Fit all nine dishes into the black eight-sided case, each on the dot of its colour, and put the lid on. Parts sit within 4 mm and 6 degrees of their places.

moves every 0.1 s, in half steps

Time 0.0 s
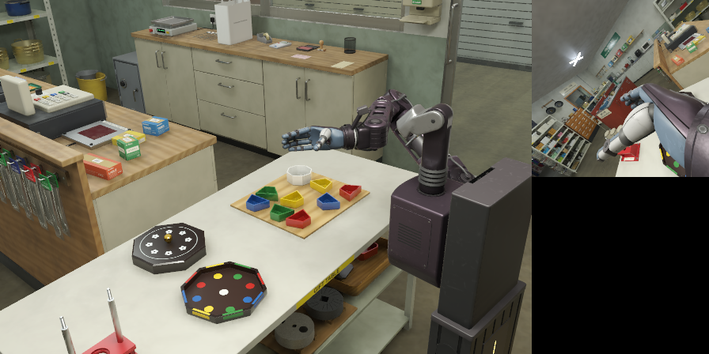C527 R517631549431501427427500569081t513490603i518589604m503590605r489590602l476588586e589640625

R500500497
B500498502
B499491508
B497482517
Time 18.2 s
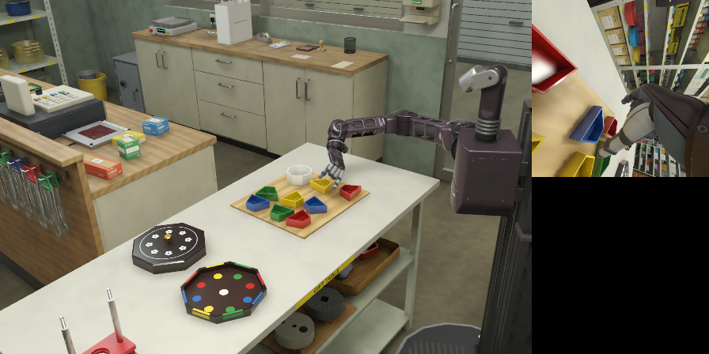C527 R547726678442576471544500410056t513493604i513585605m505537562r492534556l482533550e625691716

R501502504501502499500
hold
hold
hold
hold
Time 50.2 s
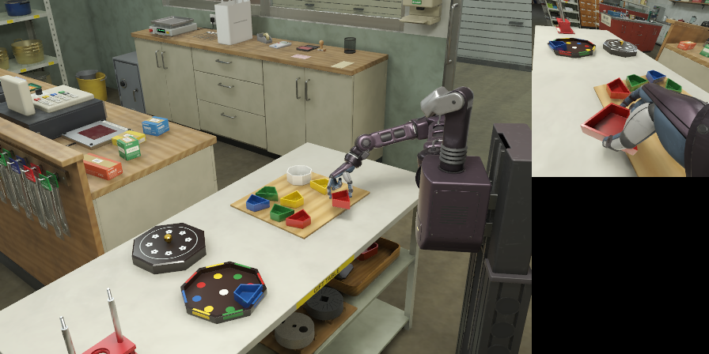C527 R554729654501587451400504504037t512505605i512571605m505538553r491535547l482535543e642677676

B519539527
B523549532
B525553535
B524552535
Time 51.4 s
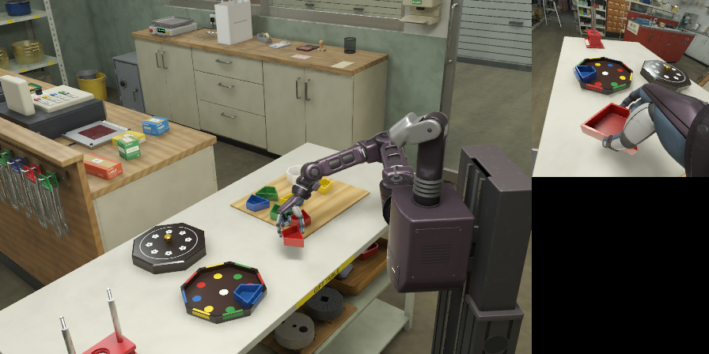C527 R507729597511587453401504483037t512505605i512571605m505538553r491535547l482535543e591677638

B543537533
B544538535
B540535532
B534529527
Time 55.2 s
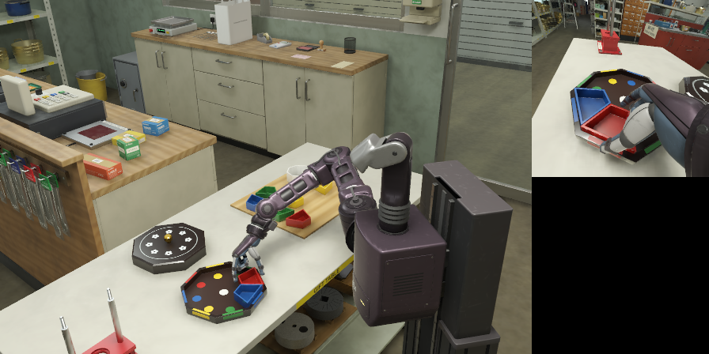C527 R477742566516587453404503472050t512497605i512581605m505537555r491535548l482534544e550678613

Rm500500505l501498503
Rm500500504r500500502l501499503
Rm500499504r500500502
hold
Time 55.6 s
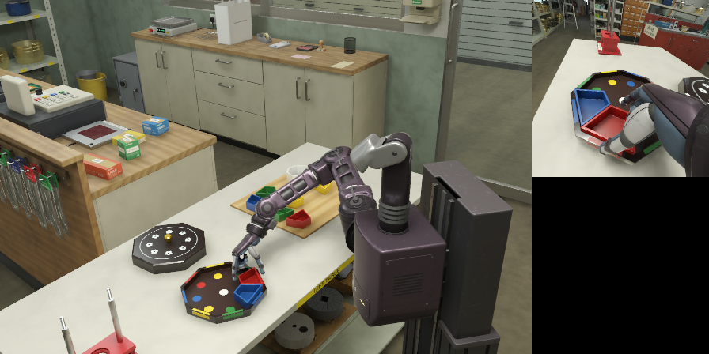C527 R477741566516587453404503472050t512497605i512582606m505537561r491534552l482533548e550678613

R499484498r500500502l500500502
R500456500500502500500r500500502
R501440506502508499500
R503442516505514497500r500500501
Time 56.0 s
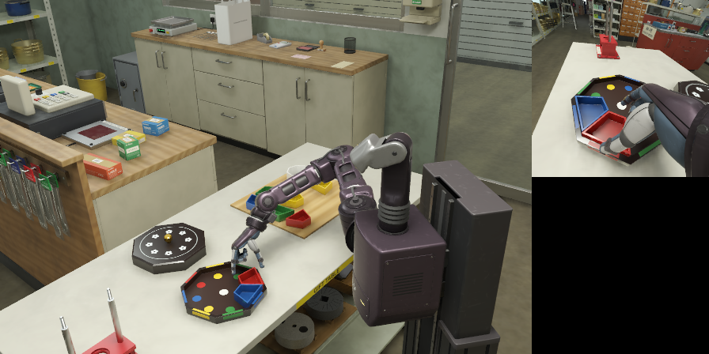C527 R477734566515587453404503474049t512497605i512582606m505536562r491534555l482533550e553677613

R504460527506520495500
R503482536507526492500
R503494545508532490500e523494498
R503500549508534490500
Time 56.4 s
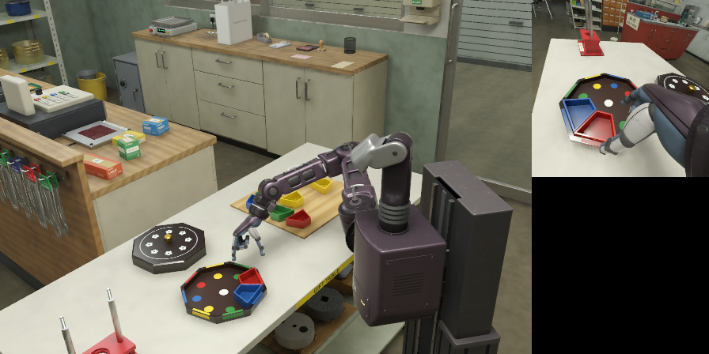C527 R478729574512589456401509492049t512497605i512582606m505536562r491534555l482533550e559674613

R504500551508536490500
R504500553508538488500
R504498553508538488500
R504500553506538489500
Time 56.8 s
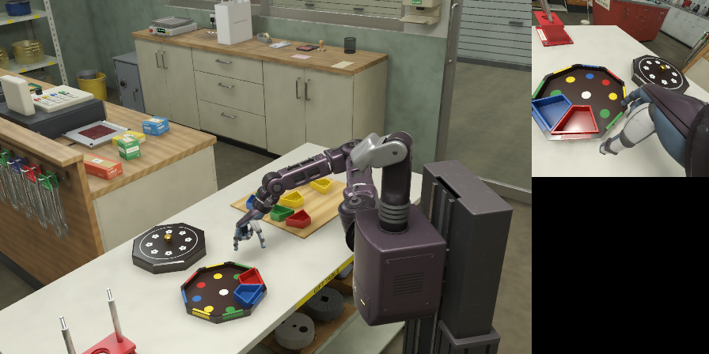C527 R478729584508590457402516515049t512497605i512582606m505536562r491534555l482533550e562672612

R505500555506538489500
R503500554504538489500
R503498554502538490500
R504500553503538492500
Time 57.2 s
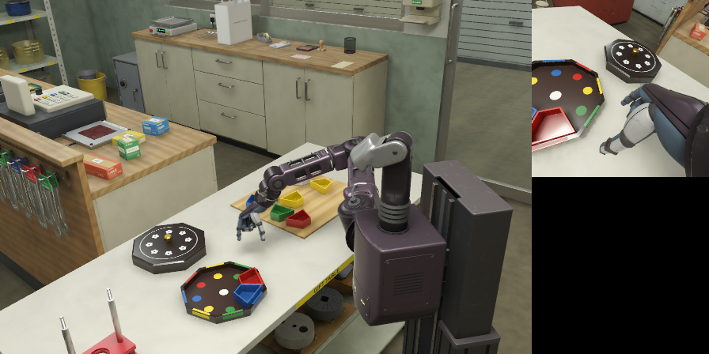C527 R479729595504591458412523541049t512497605i512582606m505536562r491534555l482533550e564669611

R504498553503538492500
R504500553501538493500
R504500553499538494500
R504500553500536496500e500504500
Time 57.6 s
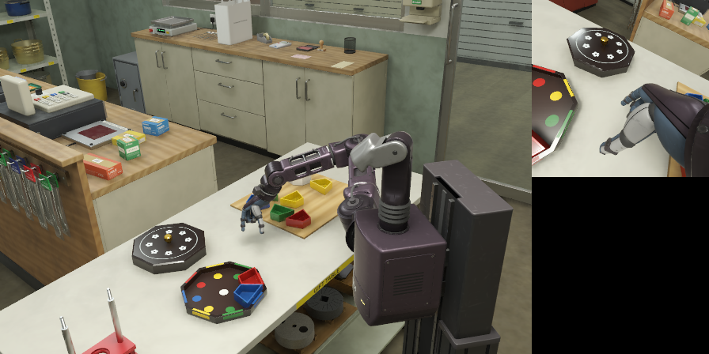C527 R480729608496591458430527566049t512497605i512582606m505536562r491534555l482533550e565668611

R504498553501536497500
R504498553502538499500
R506500552502538499500
R506500552500538500500
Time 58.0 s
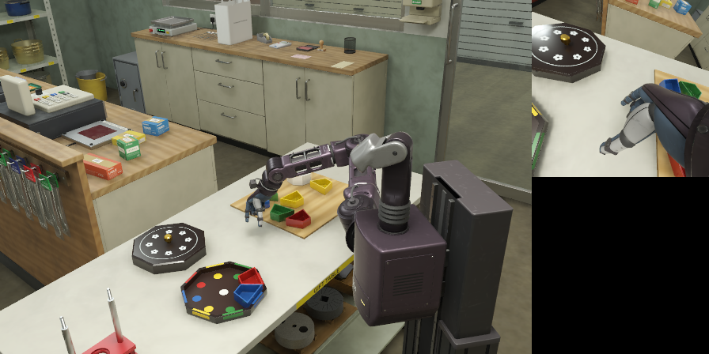C527 R481729620487591461450528582049t512497605i512582606m505536562r491534555l482533550e565668611

R506500552501538502500
R504498553503538503500
R504498551506536504500
R505500550506536504500
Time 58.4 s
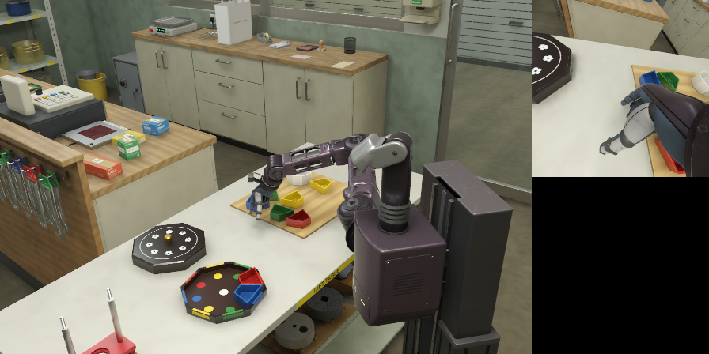C527 R482729631475591468473526593049t512497605i512582606m505536562r491534555l482533550e564667611

R505500550506538504500
R505500550507538506500
R504498551510538507500
R505500550510538507500
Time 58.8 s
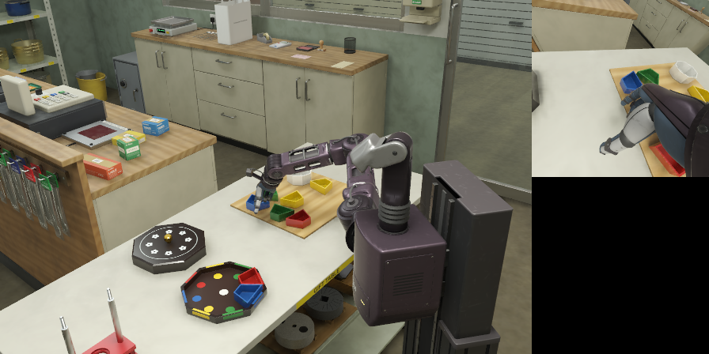C527 R483729643464591480499521598049t512497605i512582606m505536562r491534555l482533550e563667611

R505500548511538506500
R505500548513538505500
R503500549512538503500
R504498551514538502500
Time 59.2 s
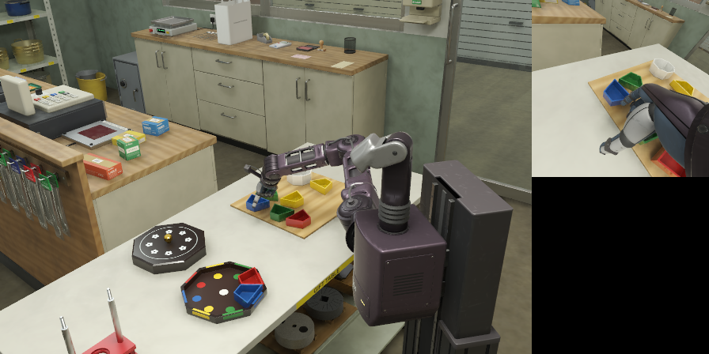C527 R483729654458591498525514596049t512497605i512582606m505536562r491534555l482533550e559669612

R503498549516538501500
R503500549517538503500
R503500545516536501500
R501502537513530500500
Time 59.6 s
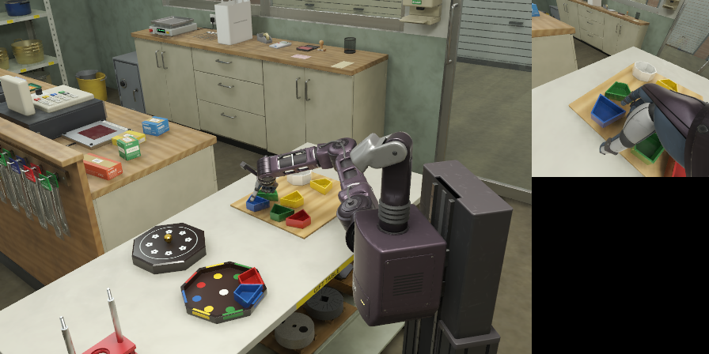C527 R484729664458589516546505589049t512497605i512582606m505536562r491534555l482533550e552671613

R501506530511526499500
R502510528511522499500
R501512522508518498500
R500514515508514498500
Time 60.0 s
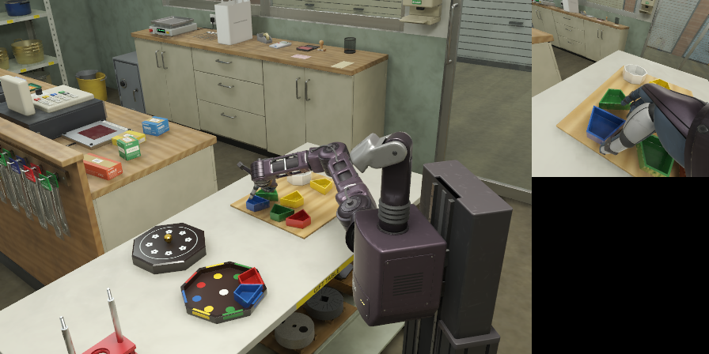C527 R485731672463588530561499579049t512497605i512582606m505536562r491534555l482533550e546674613

R500510509
R502504504502504499500
R499500498
hold
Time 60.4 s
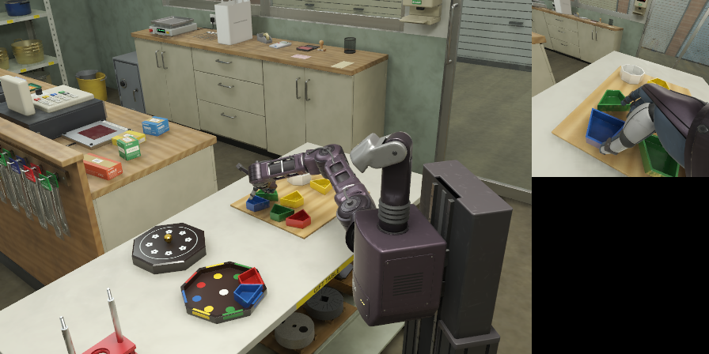C527 R485732674465587534565496576049t512497605i512582606m505536562r491534555l482533550e543676612

hold
R495518504
R491536509
R485542511
